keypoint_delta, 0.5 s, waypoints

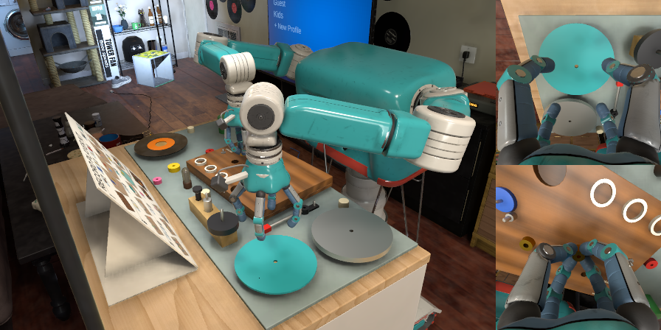R -41 479 936, 0 100 0, -27 0 96, 9, tips 0 -11 123, 11 0 123, 0 12 123, -11 0 123. L 7 447 592, -1 100 0, -97 -1 24, 76, tips 0 45 123, 45 0 123, 0 -45 123, -45 0 123. Base. Camera 584, -3 49 87, 100 6 0

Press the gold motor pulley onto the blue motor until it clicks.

R556500412503500509501500489t500513493i481500489m500480488r519500489 L500500500495500501504500499t500500500i500500500m500500500r500500500 B500500500
